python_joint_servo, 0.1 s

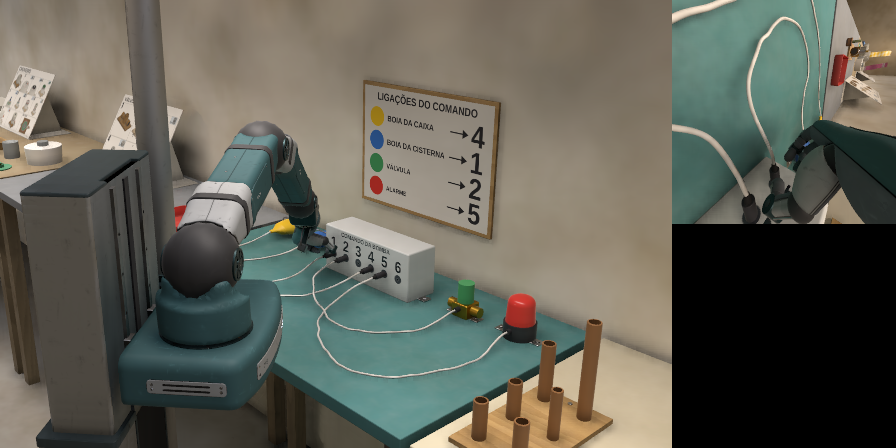R joints -86 68 61 5 -75, 150 778 57, 62 43 -66, -73 63 -27, 17, tips 17 24 107, 17 69 107, 6 44 73. Torso joints 653. Base. Camera 362 -1034 757, -10 94 -32, 99 10 0
arm.servo_j([-1.493, 1.188, 1.058, 0.083, -1.314])
arm.gripper.move(0.017)
arm.move_thumb(0.017, 0.024, 0.107)
arm.move_index(0.017, 0.069, 0.107)
arm.move_middle(0.006, 0.044, 0.073)
torso.move(0.653)
base.move(0.000, 0.000, 0.000)

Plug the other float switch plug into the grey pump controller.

arm.servo_j([-1.521, 1.080, 1.195, 0.054, -1.313])
arm.gripper.move(0.031)
arm.move_thumb(0.015, 0.013, 0.110)
arm.move_index(0.015, 0.080, 0.110)
arm.move_middle(0.006, 0.043, 0.074)
